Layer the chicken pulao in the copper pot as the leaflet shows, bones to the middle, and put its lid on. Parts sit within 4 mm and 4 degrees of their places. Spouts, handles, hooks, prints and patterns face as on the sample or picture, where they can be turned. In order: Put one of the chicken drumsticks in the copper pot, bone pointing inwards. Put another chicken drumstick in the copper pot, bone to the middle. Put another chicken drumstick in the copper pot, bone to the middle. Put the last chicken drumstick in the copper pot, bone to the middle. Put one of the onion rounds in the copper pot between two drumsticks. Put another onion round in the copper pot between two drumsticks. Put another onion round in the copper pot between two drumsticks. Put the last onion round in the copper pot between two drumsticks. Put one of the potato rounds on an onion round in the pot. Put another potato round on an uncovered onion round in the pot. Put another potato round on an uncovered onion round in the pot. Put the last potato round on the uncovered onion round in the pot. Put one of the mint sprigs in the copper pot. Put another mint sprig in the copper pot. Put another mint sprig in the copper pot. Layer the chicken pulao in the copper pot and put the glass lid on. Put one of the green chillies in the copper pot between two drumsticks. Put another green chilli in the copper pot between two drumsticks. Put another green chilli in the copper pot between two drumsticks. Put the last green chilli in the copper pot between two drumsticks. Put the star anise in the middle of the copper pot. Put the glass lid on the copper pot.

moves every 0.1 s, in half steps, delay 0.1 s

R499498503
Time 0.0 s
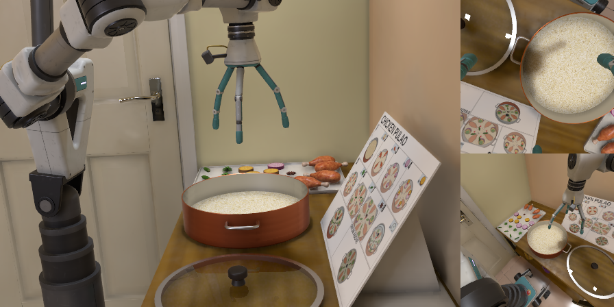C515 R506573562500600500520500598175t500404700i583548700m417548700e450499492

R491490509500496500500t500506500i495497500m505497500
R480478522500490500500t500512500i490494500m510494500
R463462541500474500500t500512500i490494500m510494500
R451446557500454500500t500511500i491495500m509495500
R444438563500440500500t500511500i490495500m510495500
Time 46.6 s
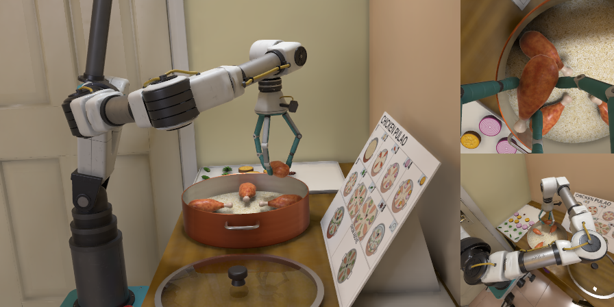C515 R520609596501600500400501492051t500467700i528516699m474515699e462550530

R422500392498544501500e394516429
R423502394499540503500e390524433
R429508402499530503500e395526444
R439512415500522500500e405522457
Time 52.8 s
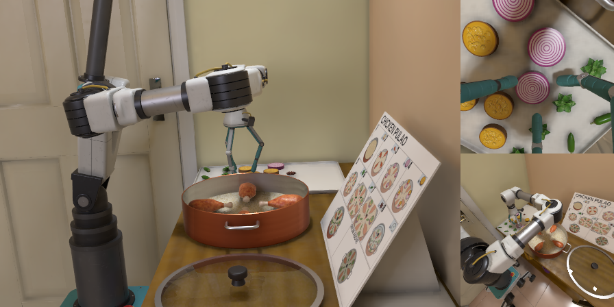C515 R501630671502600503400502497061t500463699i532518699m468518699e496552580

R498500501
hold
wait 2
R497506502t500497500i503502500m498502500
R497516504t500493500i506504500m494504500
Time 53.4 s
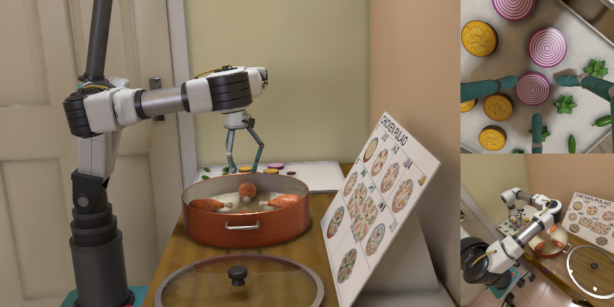C515 R501631671502600503400503497062t500462699i533518699m468518699e496553580

R497528504498500501500t500494500
R499534503i503502500
R498530501
R498520501
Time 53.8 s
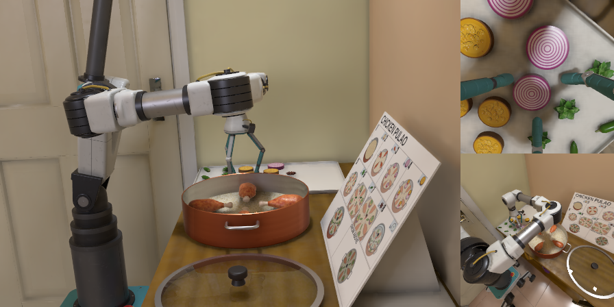C515 R501636671502600503400502497074t500457699i538522699m462522699e496556581

R498510501
hold
hold
hold
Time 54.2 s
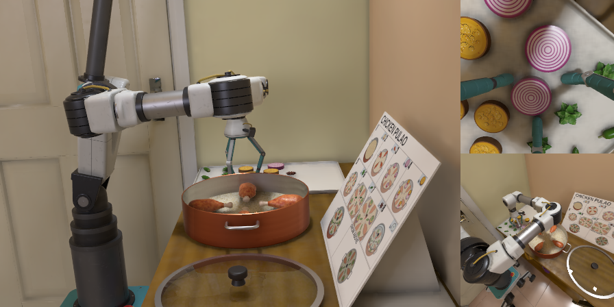C515 R501638671502600503400502497074t500457699i537522699m462522699e497556581

Rt500503500i498499500m502499500
Rt500505500i496498500m504498500
Rt500505500
Rt500505500i496498500m504498500
Rt500505500i496497500m504498500
Rt500505500i496497500m504498500
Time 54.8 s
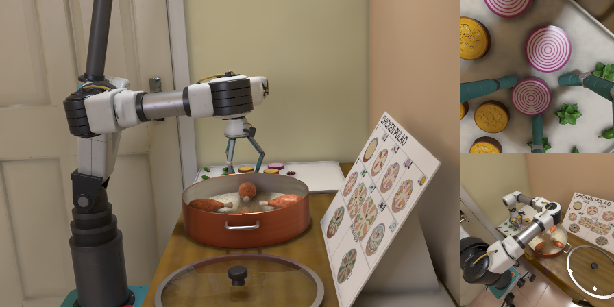C515 R501638671502600503400502497063t500463699i533519700m467520699e497556581

Rt500499500i496497500m499500500
Rt500499500i495498500
Ri495498500
Ri495498500
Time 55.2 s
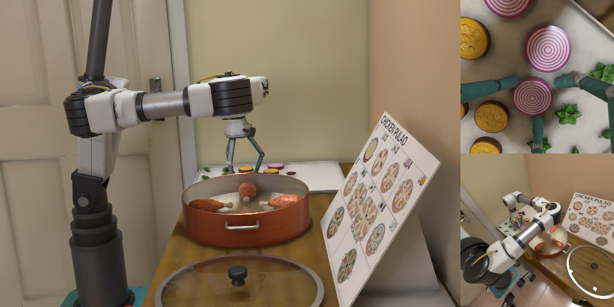C515 R501638671502600503400502497059t500464700i527516700m466520699e497556581

Ri496497500
Ri496497500
Ri496497500
Ri496498500
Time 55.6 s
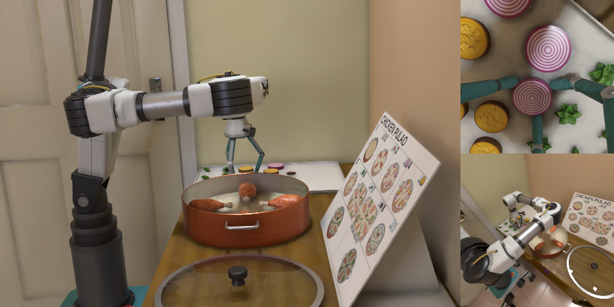C515 R501638671502600503400502497055t500464700i522513700m466520699e497556581

Ri495498500
Rt500504499i495497498m505497499
R497496504t500507499i493496498m508496499
R497488504
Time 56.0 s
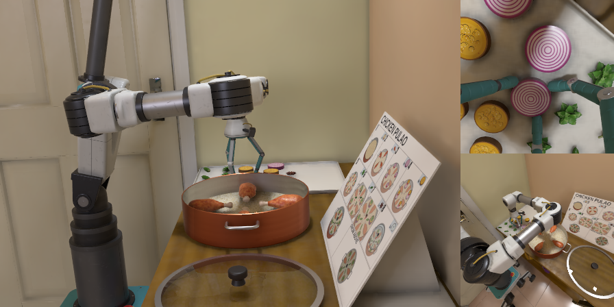C515 R501638671502600503400502497051t500464699i519511699m467519699e497556581

R498474501i494496498m507496499
R498456497500498500500
R495438491500494500500
R491426475500482500500
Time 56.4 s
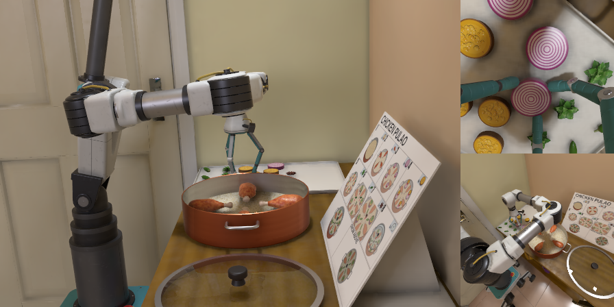C515 R501632670502600503400502496050t500465699i519511699m467519699e496553580

R485420456500466500500e478462448
R479426429498448501500
R472434408498432501500
R468450394498424501500
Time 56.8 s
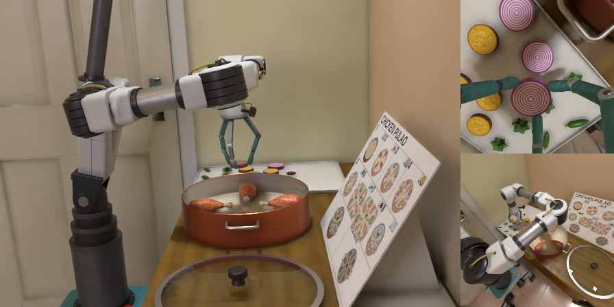C515 R498619660501600503405502469050t500465699i519511699m467519699e491547569

R467462388498420501500
R465474384498420501500
R465480384500420500500
R464488383501420502500e420522389
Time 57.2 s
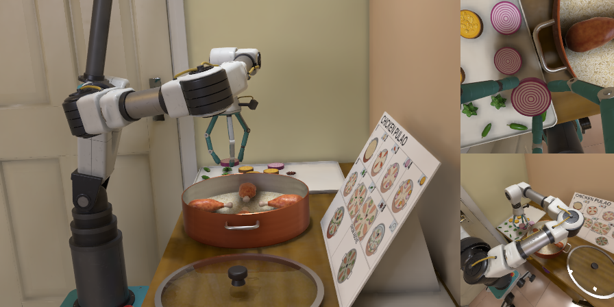C515 R493614639500600503430502429050t500465699i519511699m467519699e481550550

R465494384501422502500
R466500393498434501500
R471504406498448501500
R477506426498466501500
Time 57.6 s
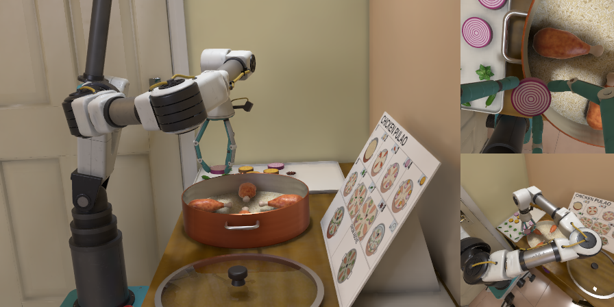C515 R487614620498600503464502407050t500465699i519511699m467519699e467554533

R482508443498480501500
R488508466
R492506482
R496504493
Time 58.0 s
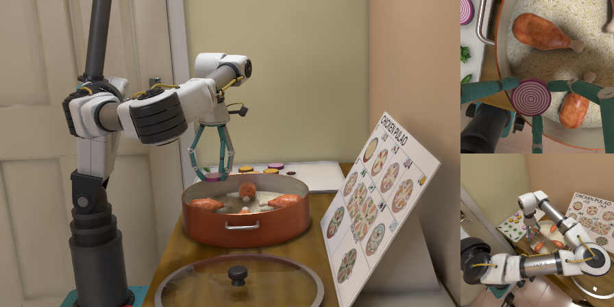C515 R485615612498600503472502404050t500465699i519511699m467519699e460556527

hold
hold
hold
R499508503
R499520503
